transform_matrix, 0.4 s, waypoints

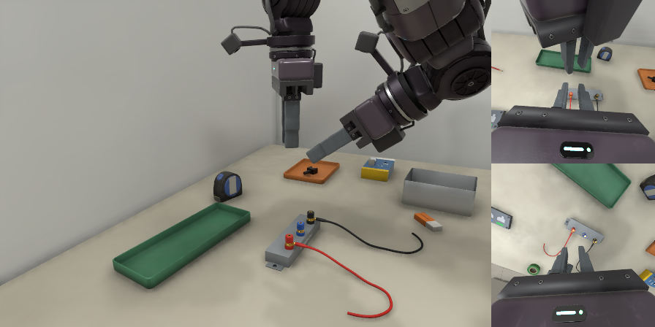R 461 -3 222, 0 0 -100, 50 -86 0, 20. L 412 1 205, 79 -4 -62, -5 -100 0, 19. Base. Camera 261 497 358, 47 -83 -31, -88 -48 -3
right matrix: 0.864 0.504 -0.001 0.461 0.504 -0.864 0.000 -0.003 -0.001 -0.001 -1.000 0.222; gripper: 0.020
left matrix: 0.615 -0.047 0.787 0.412 -0.026 -0.999 -0.039 0.001 0.788 0.004 -0.615 0.205; gripper: 0.019
base: 0.000 0.000 0.000

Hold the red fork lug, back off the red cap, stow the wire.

right matrix: 0.864 0.504 0.000 0.461 0.504 -0.864 0.001 -0.002 0.000 -0.001 -1.000 0.126
left matrix: 0.615 -0.047 0.787 0.412 -0.026 -0.999 -0.039 0.001 0.788 0.004 -0.616 0.110
